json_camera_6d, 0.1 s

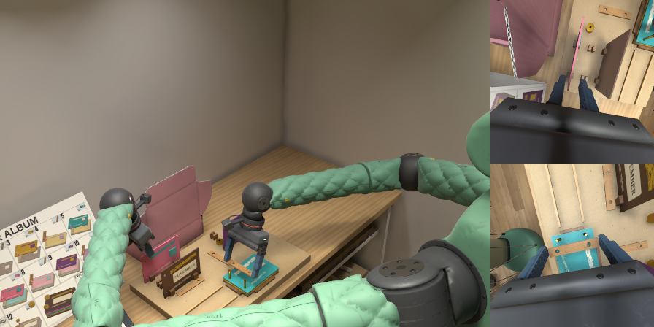R -12 290 1531, -22 94 26, -74 -33 58, 96. L -282 244 1524, 22 67 71, 74 37 -57, 26. Camera 1942, -2 -86 -51
{"right": {"position": [-0.012, 0.290, 1.531], "rotation": [-0.635, 0.060, -0.770, -0.740, -0.334, 0.584], "gripper": 0.096}, "left": {"position": [-0.282, 0.244, 1.524], "rotation": [0.641, -0.649, 0.410, 0.736, 0.368, -0.568], "gripper": 0.026}}

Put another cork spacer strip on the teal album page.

{"right": {"position": [-0.014, 0.291, 1.530], "rotation": [-0.638, 0.058, -0.767, -0.737, -0.335, 0.587], "gripper": 0.086}, "left": {"position": [-0.282, 0.246, 1.525], "rotation": [0.641, -0.649, 0.409, 0.736, 0.368, -0.568], "gripper": 0.026}}
